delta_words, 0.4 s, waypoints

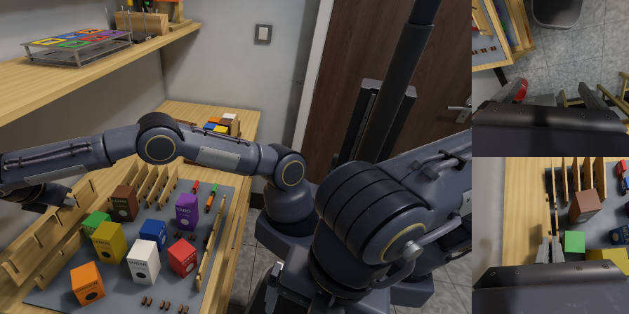R -424 514 506, 10 83 55, 98 0 -18, 5. L 123 387 163, 0 100 0, 89 0 -45, 110. Base. Camera 655, 3 57 82, 100 -5 0

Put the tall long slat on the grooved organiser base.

R up 6 away 61 tipnear 1 cw 2 close 5 L right 0 tipaway 0 B500500500
